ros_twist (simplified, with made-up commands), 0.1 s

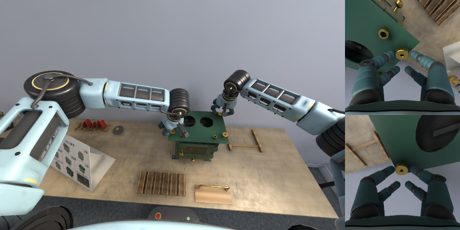R 580 -223 303, 25 -8 -97, 29 96 0, 29, tips 18 -23 131, 19 23 131, -19 13 128, -19 -13 128. L 455 35 301, 21 15 -97, -60 80 0, 29, tips 19 22 131, 19 -23 131, -19 -13 128, -19 13 128. Base. Camera 132 4 786, 64 4 -77, 6 -100 0

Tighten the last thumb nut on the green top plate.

right_twist: {linear: {x: -0.003, y: 0.031, z: 0.006}, angular: {x: -0.03, y: 0.02, z: 1.96}}
right_gripper: {position: 0.031}
right_thumb: {thumb_x: 0.000, thumb_y: 0.014, thumb_z: 0.000}
right_index: {index_x: 0.000, index_y: -0.014, index_z: 0.008}
right_middle: {middle_x: 0.000, middle_y: 0.014, middle_z: 0.001}
right_ring: {ring_x: 0.000, ring_y: -0.014, ring_z: 0.001}
left_twist: {linear: {x: -0.027, y: 0.015, z: 0.013}, angular: {x: 0.00, y: 0.00, z: 1.96}}
left_gripper: {position: 0.032}
left_thumb: {thumb_x: 0.000, thumb_y: 0.000, thumb_z: 0.000}
left_index: {index_x: 0.000, index_y: 0.009, index_z: 0.008}
left_middle: {middle_x: 0.000, middle_y: 0.000, middle_z: 0.000}
left_ring: {ring_x: 0.000, ring_y: 0.012, ring_z: 0.005}
cmd_vel: {linear: {x: 0.000, y: 0.000}, angular: {z: 0.00}}
